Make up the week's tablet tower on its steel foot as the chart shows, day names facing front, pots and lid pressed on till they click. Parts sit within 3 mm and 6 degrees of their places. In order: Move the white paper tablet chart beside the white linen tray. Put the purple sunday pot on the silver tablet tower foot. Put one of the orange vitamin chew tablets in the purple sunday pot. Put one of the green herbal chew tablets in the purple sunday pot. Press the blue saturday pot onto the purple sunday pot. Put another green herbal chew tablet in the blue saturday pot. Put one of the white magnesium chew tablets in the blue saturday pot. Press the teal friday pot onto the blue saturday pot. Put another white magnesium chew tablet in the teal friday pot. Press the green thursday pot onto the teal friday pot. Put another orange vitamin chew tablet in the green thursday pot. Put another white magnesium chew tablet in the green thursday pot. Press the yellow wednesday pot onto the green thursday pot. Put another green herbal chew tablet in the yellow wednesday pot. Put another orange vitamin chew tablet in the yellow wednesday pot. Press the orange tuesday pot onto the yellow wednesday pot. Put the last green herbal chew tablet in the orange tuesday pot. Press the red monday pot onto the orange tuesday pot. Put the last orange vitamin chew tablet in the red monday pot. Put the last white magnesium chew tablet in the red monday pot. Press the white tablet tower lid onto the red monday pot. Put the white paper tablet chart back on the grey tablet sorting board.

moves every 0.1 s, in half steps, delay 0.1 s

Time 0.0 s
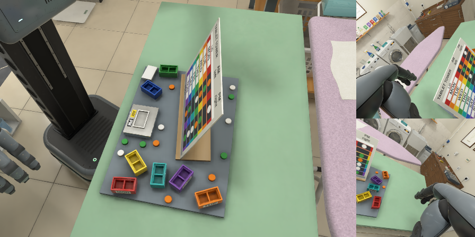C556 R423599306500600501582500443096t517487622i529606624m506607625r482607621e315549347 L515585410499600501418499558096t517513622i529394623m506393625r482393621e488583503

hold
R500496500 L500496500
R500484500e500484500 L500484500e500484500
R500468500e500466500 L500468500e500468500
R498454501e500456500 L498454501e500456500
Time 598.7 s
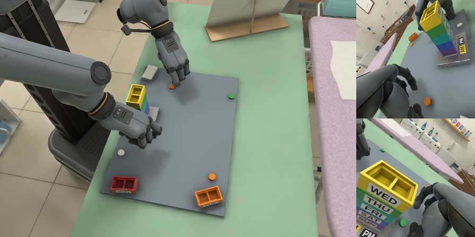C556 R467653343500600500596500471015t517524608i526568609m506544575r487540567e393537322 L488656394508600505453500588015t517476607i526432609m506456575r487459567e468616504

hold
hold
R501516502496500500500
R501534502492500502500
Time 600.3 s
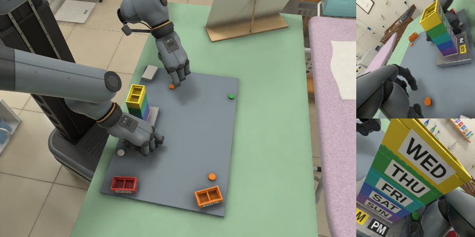C556 R467666343498600494596500471015t517525608i526568609m506544575r487540567e398548321 L488656394508600505453500588015t517476607i526432609m506456575r487459567e468616504

R499438498511500498500
R498444501506500499500
R499462503e490466506
R500482500
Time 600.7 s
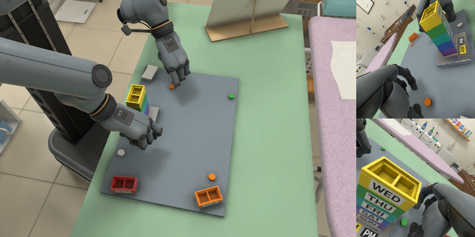C556 R467654343500600500596500471015t517524608i526568609m506544575r487540567e393540321 L488656394508600505453500588015t517476607i526432609m506456575r487459567e468616504

hold
hold
hold
R500518500497500502500
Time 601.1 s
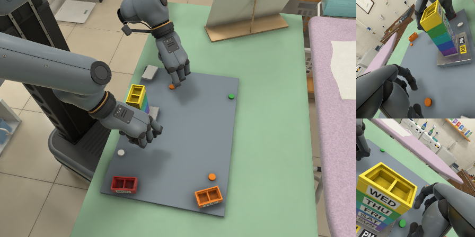C556 R467653343500600500596500471015t517524608i526568609m506544575r487540567e392537321 L488656394508600505453500588015t517476607i526432609m506456575r487459567e468616504

R501536502492500502500
R501550502490500503500
R500554500490500503500
R500544500492500502500
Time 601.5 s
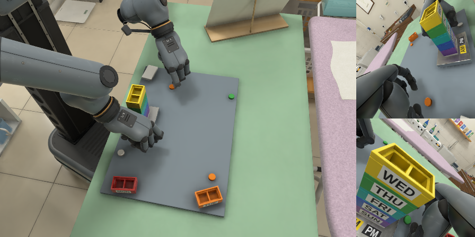C556 R467661343497600494596501471015t517524608i526568609m506544575r487540567e396542322 L488656394508600505453500588015t517476607i526432609m506456575r487459567e468616504

R498528501
R498518501497500499500
R500514500
hold
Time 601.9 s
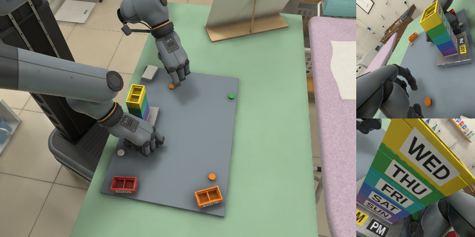C556 R467666343497600491596500471014t517525608i526568608m506544575r487540567e400548322 L488656394508600505453500588015t517476607i526432609m506456575r487459567e468616504

hold
hold
R497494499506500499500
R497476499511500498500
